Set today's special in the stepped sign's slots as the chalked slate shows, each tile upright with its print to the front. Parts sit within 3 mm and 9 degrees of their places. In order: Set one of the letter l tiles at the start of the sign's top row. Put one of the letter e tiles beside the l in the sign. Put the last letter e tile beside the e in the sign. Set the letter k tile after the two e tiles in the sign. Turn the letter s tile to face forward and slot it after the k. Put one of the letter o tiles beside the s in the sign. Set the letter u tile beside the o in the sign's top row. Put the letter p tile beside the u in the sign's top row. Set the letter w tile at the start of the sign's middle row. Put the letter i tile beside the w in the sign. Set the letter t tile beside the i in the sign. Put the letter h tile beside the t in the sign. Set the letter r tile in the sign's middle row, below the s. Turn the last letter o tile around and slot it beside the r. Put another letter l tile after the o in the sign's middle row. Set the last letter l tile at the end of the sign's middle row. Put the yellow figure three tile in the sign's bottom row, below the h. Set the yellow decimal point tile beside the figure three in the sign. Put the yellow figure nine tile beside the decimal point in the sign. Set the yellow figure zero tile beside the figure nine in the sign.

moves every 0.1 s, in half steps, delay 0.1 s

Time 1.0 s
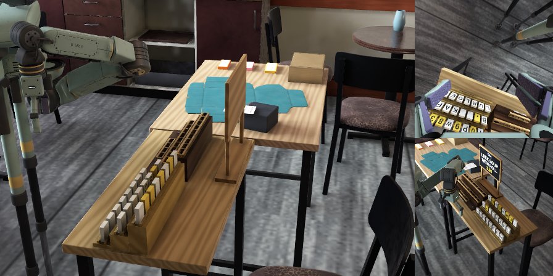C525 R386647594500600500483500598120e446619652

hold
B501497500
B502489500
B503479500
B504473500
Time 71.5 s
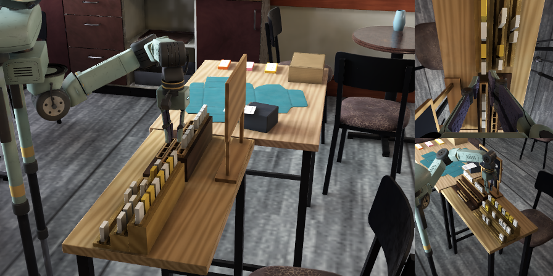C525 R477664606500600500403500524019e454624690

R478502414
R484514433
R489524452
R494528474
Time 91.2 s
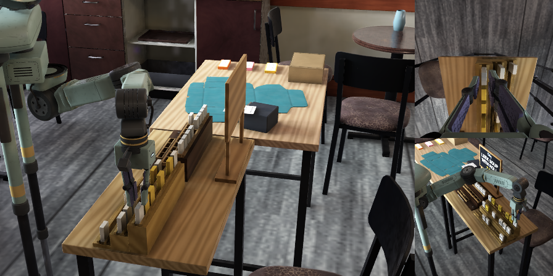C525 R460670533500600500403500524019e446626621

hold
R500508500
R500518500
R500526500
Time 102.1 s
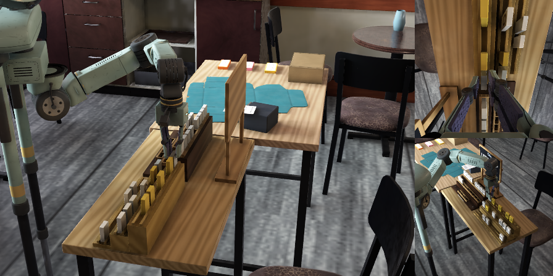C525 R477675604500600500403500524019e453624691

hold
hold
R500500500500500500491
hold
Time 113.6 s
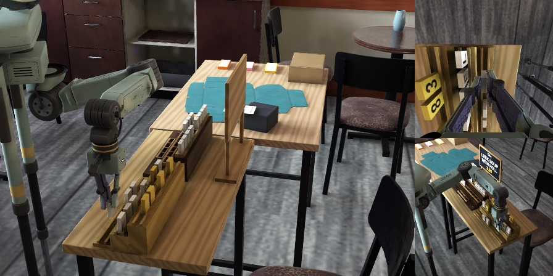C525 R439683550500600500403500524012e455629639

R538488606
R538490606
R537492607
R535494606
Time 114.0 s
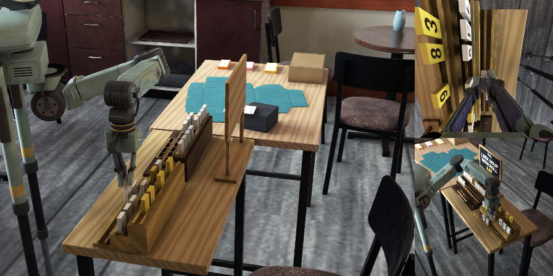C525 R448679575500600499403500524012e459627662

R538494609
R538492606
R538492606
R538492609
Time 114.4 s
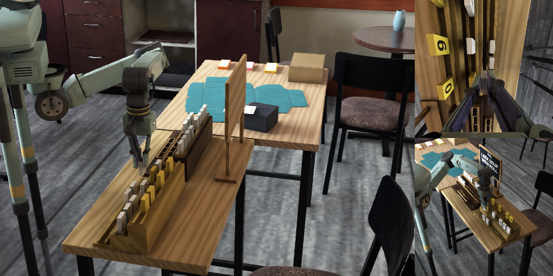C525 R456677599500600499403500524012e457629686

R538492606e470522595
R537492604
R537494604
R537492607e441488582
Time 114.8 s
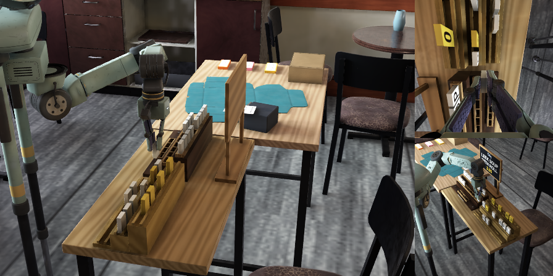C525 R464676622500600499403500524012e450633707

R537492604e436480576
R538492606e442502571
R537494604e443500560
R538494603e438482551
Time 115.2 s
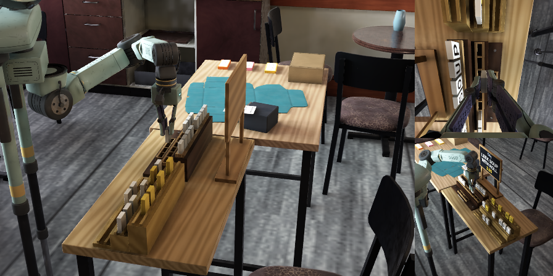C525 R472674645500600499403500524012e437633724

R536496600502500499500
R532504593
R528518578
R519526554e473504520
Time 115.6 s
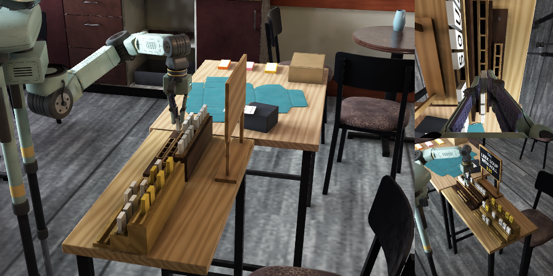C525 R479674667500600499403500524012e425633735

R510528528e476482509
R503526510e487484503
R500520500e497500503
R500514500
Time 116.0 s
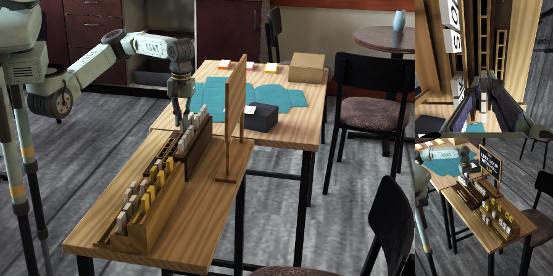C525 R481680672500600500403500524012e420632738

hold
hold
hold
R500504500
R500510500
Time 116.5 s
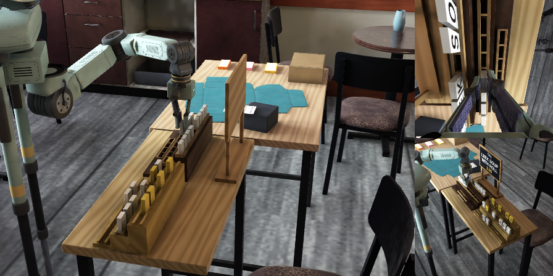C525 R481681672500600500403500524012e420633738

R500514500
R500516500
R500516500
R500514500
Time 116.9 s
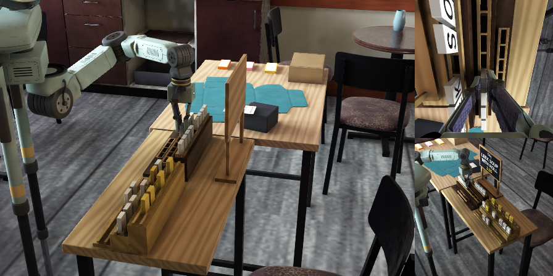C525 R481685672500600500403500524012e421634738

hold
hold
hold
R500500500500500500507
hold
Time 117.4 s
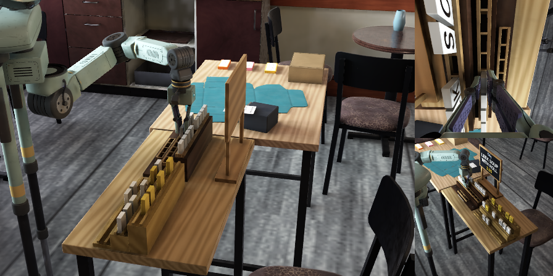C525 R481686672500600500403500524012e421635739

hold
hold
hold
hold
R500490500
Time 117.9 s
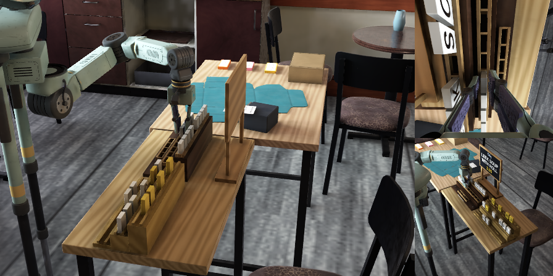C525 R481686672500600500403500524019e421635739

R499478498
R497464490
R491456476
R480460451
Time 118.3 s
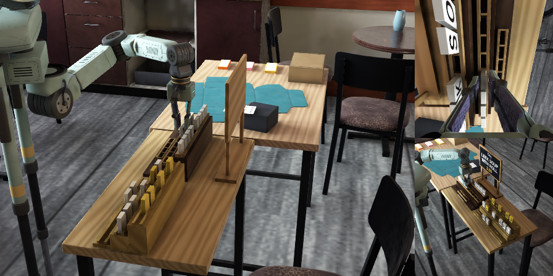C525 R481681672500600500403500524019e421633738

R470472426
R463486411
R460496401
R458502399
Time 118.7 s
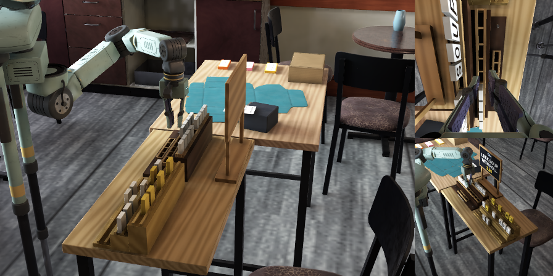C525 R476675660500600500403500524019e426627732

R457506398
R457506398e561508439
R459506397e565514434
R460508398e554498427
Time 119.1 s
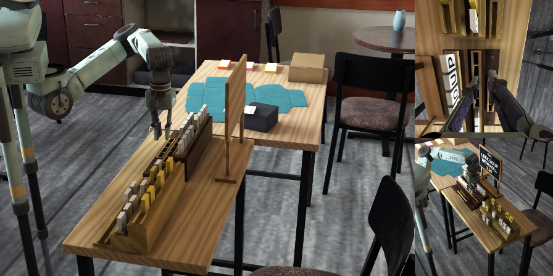C525 R466676635500600501403500524019e437624720

R457506398e555504419
R458506399e556518414
R461510403e545508411
R461514405
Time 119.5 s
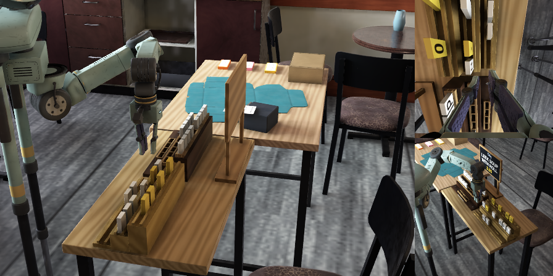C525 R457677613500600501403500524019e450625702

R464518413
R472526432
R482532453
R490532475
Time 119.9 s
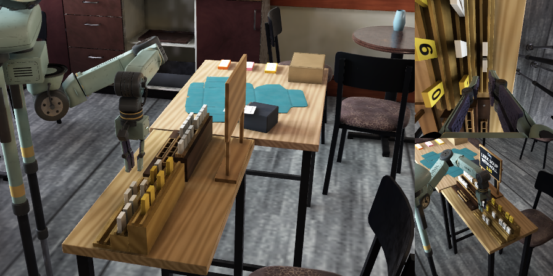C525 R449681594500600501403500524019e456625684

R496528493
R501520502
R501512502
R500506500
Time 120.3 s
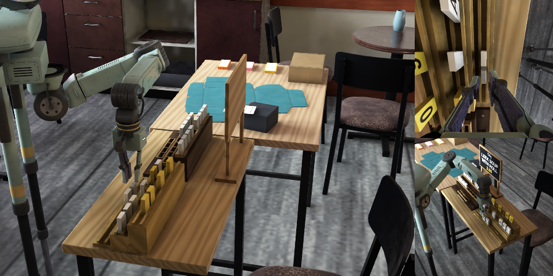C525 R448687591500600500403500524019e457627680

hold
hold
R500508500
R500518500
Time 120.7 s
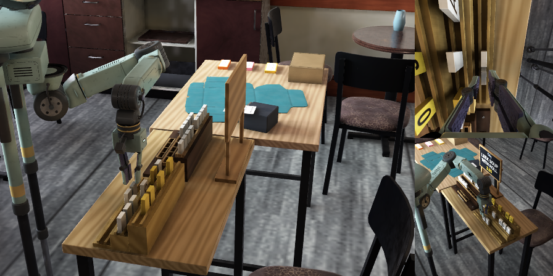C525 R448688591500600500403500524019e457627681

R500524500
R500526500
R500522500
R500512500
